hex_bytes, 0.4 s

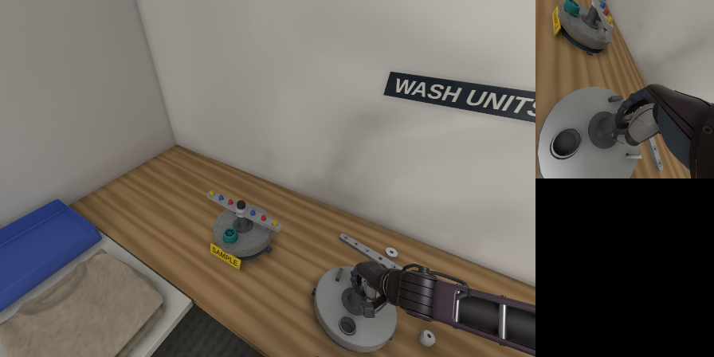R 222 570 278, 0 100 0, -16 0 99, 25, tips 13 19 104, 20 57 106, 5 57 106, -8 34 54, -18 33 49. Base. Camera 694, 0 63 78, 100 0 0

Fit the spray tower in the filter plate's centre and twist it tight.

8057FF7FB8017EC9E3E7882C9197527ED7647B97FC7757A88018007E280A8077EC800800800
